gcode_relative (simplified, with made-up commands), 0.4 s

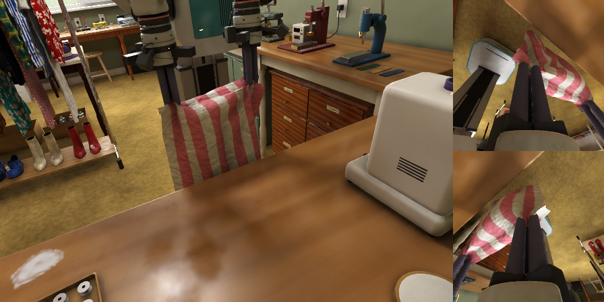R 534 -319 965, 0 1 -100, 20 -98 0, 9. L 536 -103 967, 7 -3 -100, 74 -66 7, 9. Camera 1149 -458 1202, -78 33 -54, 45 89 -10

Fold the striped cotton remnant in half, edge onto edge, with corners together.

T1 G91 G1 X0.0 Y0.0 Z0.0 A0.0 B0.0 C0.0 S5.1
T2 G91 G1 X0.0 Y0.0 Z0.0 A0.0 B0.0 C0.0 S6.4
